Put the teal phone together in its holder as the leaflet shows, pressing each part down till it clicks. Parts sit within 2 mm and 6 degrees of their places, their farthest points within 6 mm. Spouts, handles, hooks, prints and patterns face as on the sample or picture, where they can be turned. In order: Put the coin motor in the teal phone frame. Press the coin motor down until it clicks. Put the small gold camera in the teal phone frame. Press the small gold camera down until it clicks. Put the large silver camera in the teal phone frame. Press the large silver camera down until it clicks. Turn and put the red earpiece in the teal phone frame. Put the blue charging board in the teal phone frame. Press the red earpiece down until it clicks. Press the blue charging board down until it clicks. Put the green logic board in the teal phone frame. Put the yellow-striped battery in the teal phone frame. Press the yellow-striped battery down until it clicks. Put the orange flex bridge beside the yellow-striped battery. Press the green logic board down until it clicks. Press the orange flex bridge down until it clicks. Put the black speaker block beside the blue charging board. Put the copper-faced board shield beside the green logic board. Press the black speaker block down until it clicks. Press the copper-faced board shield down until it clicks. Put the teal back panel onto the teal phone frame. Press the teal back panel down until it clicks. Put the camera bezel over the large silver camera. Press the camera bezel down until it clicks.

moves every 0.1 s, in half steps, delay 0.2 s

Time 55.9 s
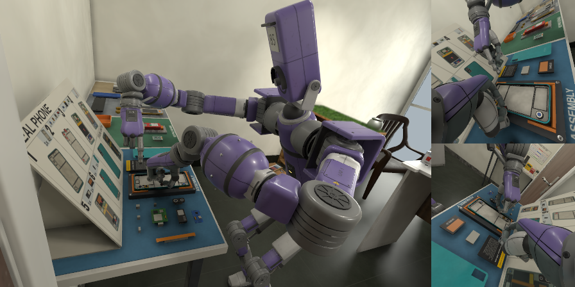C525 R448595414496599512532513406000t533578594i529609622m505540564r490537559e487565480 L477603382497600501592503460000t518463607i519446608m506455564r490458558e555559320

L468500507500460502500
L470500507500462500500
L470500507500462500500
L468502507500460500500
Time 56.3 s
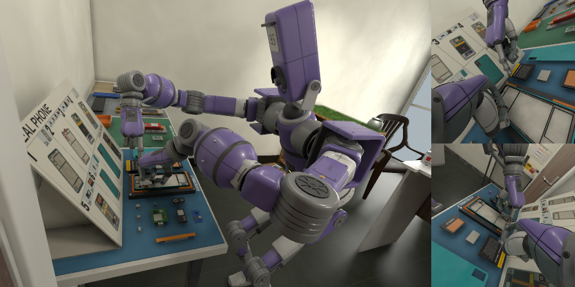C525 R448595414496599513532513406000t533578594i529609622m505540564r490537559e487565480 L470603383497600500599503488000t518463607i519446608m506455564r490458558e548559325

L468502507500460502500e462492538
L468502507500462502500
L472500506500466500500t501495497i500503499
L478500505500472500500
